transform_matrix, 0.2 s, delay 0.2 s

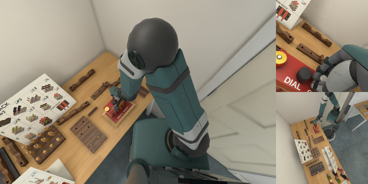R 308 334 202, -4 4 -100, 69 73 1, 5, tips 17 35 124, 23 50 123, 6 59 124. Base. Head 4 64. Camera 0 176 929, 45 3 -89, 6 -100 0
matrix: -0.727 0.686 -0.035 0.308 0.685 0.727 0.041 0.334 0.054 0.006 -0.999 0.202; gripper: 0.005; thumb: 0.017 0.035 0.124; index: 0.023 0.050 0.123; middle: 0.006 0.059 0.124
base: 0.000 0.000 0.000
head: 0.065 1.110

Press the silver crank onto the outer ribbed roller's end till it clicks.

matrix: -0.711 0.702 -0.052 0.308 0.700 0.712 0.045 0.333 0.068 -0.005 -0.998 0.188; gripper: 0.000; thumb: 0.019 0.066 0.109; index: 0.021 0.040 0.118; middle: 0.005 0.041 0.117
